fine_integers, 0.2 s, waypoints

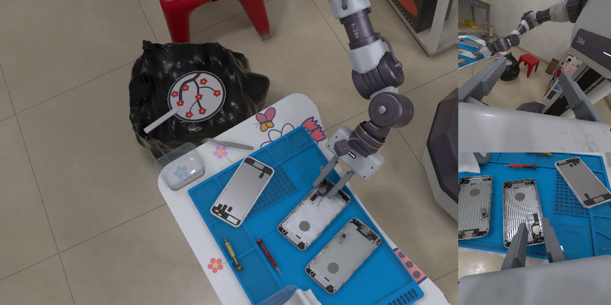R 506 -449 16, 68 -42 -60, -38 -90 20, 27. L 355 62 274, -42 -90 -7, -90 41 10, 104. Camera 978 -272 1265, -36 -28 -89, -36 92 -15
50564,-44867,1620,25052,-3756,11582,2705,35539,6181,27387,9882,-13837,7808,10400

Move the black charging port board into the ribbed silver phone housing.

50462,-45100,1620,25051,-3769,11585,2705,35544,6192,27375,9876,-13840,7817,10400
